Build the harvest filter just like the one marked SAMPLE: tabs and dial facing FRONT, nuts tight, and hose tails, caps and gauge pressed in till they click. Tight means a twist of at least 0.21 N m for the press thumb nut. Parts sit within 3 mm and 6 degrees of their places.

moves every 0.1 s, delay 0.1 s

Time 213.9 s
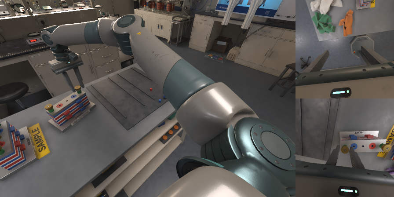C543 R405610388500600500451500413039e487534363 L373551224501600500573499568128e359521149 E457542

R502499500500429500500e498508500
R502499500500429500500
R502499500500429500500e498505499
R502499499500429500500
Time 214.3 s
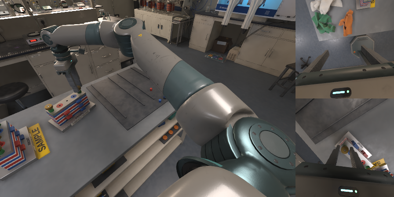C543 R405610388500600500527500404039e487537363 L373551224501600500573499568128e359521149 E457542

R501499500500430501500
R501499500500430501500e498506500
R502499500500430500500
R502499500501429500500
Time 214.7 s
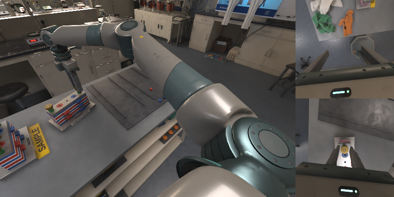C543 R405610388500600500587500451039e487538364 L373551224501600500573499568128e359521149 E457542

R501499499500429500500e497507499
R501499499500429500500
R501499500500429500500
R502499500500429500500e498505499
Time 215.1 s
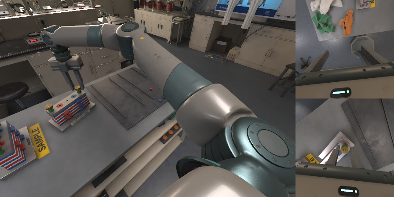C543 R405610388500600500596500527039e487540364 L373551224501600500573499568128e359521149 E457542

R502499500500441500500
R502499500500462500500
hold
hold
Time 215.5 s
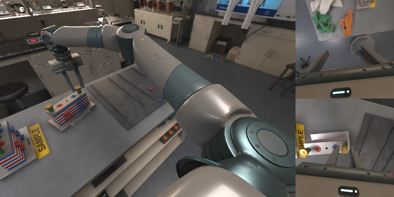C543 R405610388500600500564499577039e487540364 L373551224501600500573499568128e359521149 E457542

R502499499500499501476
hold
R502499500
hold
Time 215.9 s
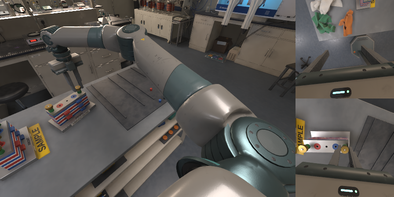C543 R405610388500600500562500578029e488540364 L373551224501600500573499568128e359521149 E457542

R502499500500512500500
R502499500500533500500
R502499500500553500500e496499497
R502499500500566500500
